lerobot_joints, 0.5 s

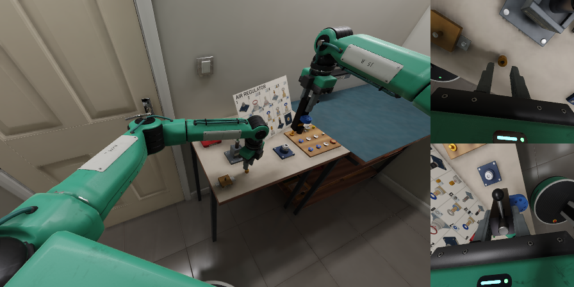R joints 103 19 -94 57 -81 97 -81, 755 -155 308, 0 0 -100, -87 -49 0, 32. L joints 76 15 -88 79 77 -86 126, 632 9 52, -1 1 -100, 87 -49 -1, 29. Torso joints 678. Base. Camera 138 22 624, 70 20 -68, 27 -96 0
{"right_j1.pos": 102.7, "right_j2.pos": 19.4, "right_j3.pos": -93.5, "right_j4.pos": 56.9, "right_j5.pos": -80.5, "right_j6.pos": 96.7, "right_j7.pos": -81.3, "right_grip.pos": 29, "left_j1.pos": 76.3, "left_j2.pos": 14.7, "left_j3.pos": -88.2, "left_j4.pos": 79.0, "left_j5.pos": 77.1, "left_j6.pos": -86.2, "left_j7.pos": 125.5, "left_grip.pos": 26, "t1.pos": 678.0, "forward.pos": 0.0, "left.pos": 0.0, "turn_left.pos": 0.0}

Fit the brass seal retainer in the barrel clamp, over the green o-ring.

{"right_j1.pos": 102.8, "right_j2.pos": 19.4, "right_j3.pos": -93.5, "right_j4.pos": 56.9, "right_j5.pos": -80.5, "right_j6.pos": 96.8, "right_j7.pos": -81.3, "right_grip.pos": 19, "left_j1.pos": 74.3, "left_j2.pos": 14.3, "left_j3.pos": -89.4, "left_j4.pos": 77.5, "left_j5.pos": 75.5, "left_j6.pos": -84.0, "left_j7.pos": 124.9, "left_grip.pos": 26, "t1.pos": 678.0, "forward.pos": 0.0, "left.pos": 0.0, "turn_left.pos": 0.0}
